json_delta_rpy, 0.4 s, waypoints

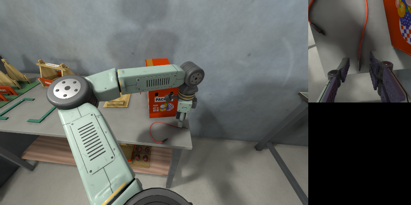R 625 -101 61, 0 0 -100, 99 -16 0, 38. Camera 240 5 496, 76 4 -65, 6 -100 0

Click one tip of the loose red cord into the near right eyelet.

{"arm": {"position": {"x": 0.6, "y": -2.4, "z": -4.1}, "rotation": {"roll": 0.4, "pitch": -0.2, "yaw": 0.0}}}
